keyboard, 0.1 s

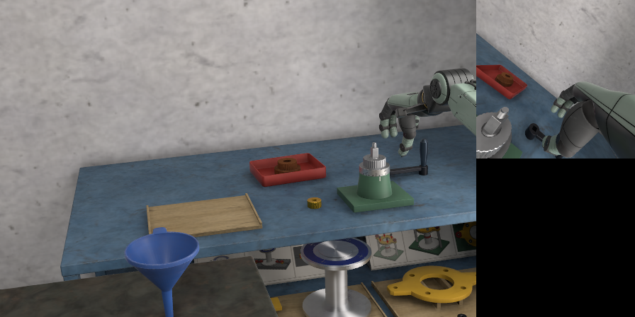R 347 472 1485, -9 93 37, -23 -38 90, 53, tips 20 20 149, 31 92 150, 8 92 149, -13 48 79. Camera 584, -2 32 95, 100 6 0

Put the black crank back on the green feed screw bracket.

> d9 f10 w9 i2 e1
